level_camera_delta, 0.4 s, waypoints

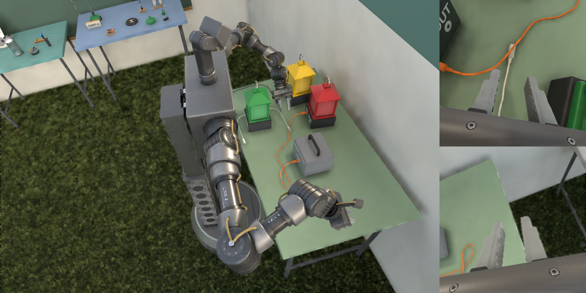R 315 967 383, 61 79 8, 10 2 -100, 23. L 222 1269 1174, 14 82 -56, -97 0 -24, 33. Base. Camera 1374, -10 80 59, 99 13 0

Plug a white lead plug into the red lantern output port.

R500500500 L505533481500500500500 B500500500
